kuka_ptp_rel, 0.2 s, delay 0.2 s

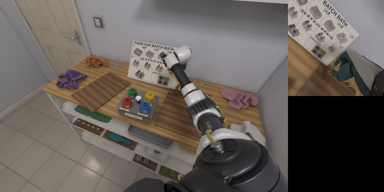R joints 33 44 67 16 -76 36, 500 -647 184, 0 0 -100, 60 -80 0, 6, tips 15 31 123, 16 59 124, 6 44 73, -10 41 65, -21 39 58. Torso joints 450. Base. Head -37 45. Camera 57 -56 695, 57 -43 -71, -60 -80 0

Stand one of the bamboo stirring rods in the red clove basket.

PTP_REL {A1 0.07, A2 0.47, A3 -0.77, A4 0.54, A5 0.60, A6 -0.50}
GRIP(8.7)
SET_thumb({thumb_x -0.8, thumb_y -2.1, thumb_z 1.6})
SET_index({index_x -0.4, index_y 3.6, index_z 0.9})
SET_middle({middle_x 0.1, middle_y -0.1, middle_z 1.7})
SET_ring({ring_x 0.1, ring_y 0.6, ring_z 1.2})
SET_little({little_x -0.4, little_y 0.0, little_z 1.2})
